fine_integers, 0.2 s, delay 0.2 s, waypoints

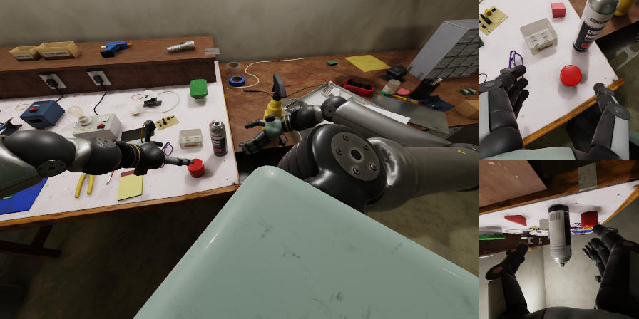R 345 -456 110, 75 43 -50, -50 87 -1, 104, tips 0 -62 145, 23 60 147, 0 60 147, -23 60 147. L 480 -202 145, 16 -62 -77, -97 -25 0, 110, tips 0 68 145, 23 -59 146, 0 -60 147, -23 -60 147. Camera 96 -62 583, 35 -48 -80, -81 -59 0
34527,-45604,10988,-5507,20365,3050,10361,0,-6155,14490,2303,6019,14680,0,5976,14708,-2303,5972,14669,47984,-20215,14537,20653,-16052,7512,11002,0,6816,14543,2303,-5945,14650,0,-5957,14705,-2303,-5975,14700

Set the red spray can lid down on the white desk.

34604,-45505,10940,-5373,20438,3117,10419,0,-6249,14475,2303,5991,14684,0,6075,14699,-2303,6007,14663,47976,-20247,14464,20642,-16014,7381,10572,0,6284,14500,2303,-5986,14642,0,-5997,14698,-2303,-6015,14693
